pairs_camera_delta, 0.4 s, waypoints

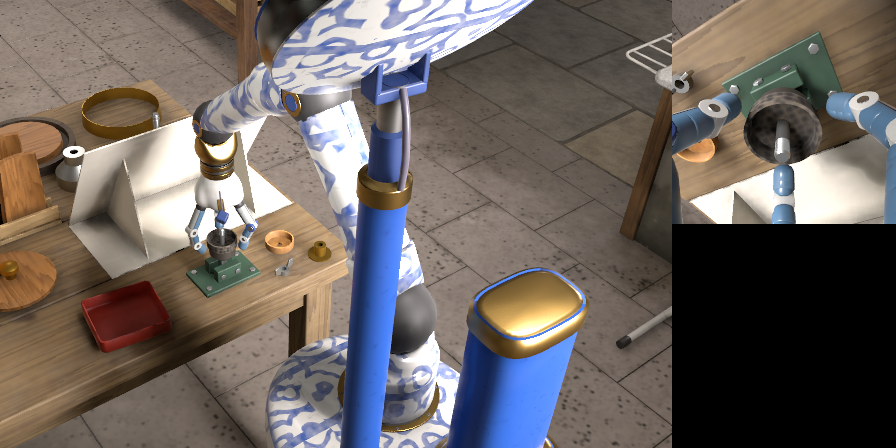R -214 24 1677, -3 78 62, -94 -23 25, 70, tips 0 -43 147, 37 21 147, -37 21 147. Base. Camera 1968, 4 -78 -62

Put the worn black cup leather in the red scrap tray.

position x=+1 y=+1 z=+0 rotation rx=+0.1 ry=-0.1 rz=+0.1 grip=-6 thumb thumb_x=+0 thumb_y=+5 thumb_z=+0 index index_x=-5 index_y=-3 index_z=+0 middle middle_x=+5 middle_y=-3 middle_z=+0 | base forward=+0 left=+0 turn_left=+0.0
